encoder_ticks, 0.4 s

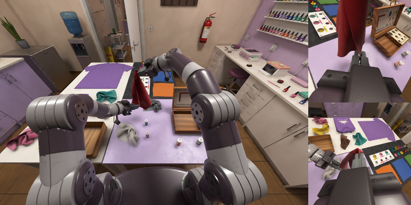R joints -10 -1 42 51 50 52 -90, 561 37 1242, 48 70 -53, 87 -32 36, 2. L joints 7 2 37 107 100 46 -139, 503 88 1027, 59 -64 -50, -73 -68 1, 9. Torso joints 657. Base. Camera 23 -5 1536, 70 -4 -71, -6 -100 0
1934,2036,2529,2625,2619,2645,1022,2,2133,2068,2465,3264,3187,2570,469,9,657,0,0,2048

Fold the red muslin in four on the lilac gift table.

1934,2036,2529,2625,2619,2645,1021,3,2135,2073,2462,3259,3182,2571,473,0,657,0,0,2048
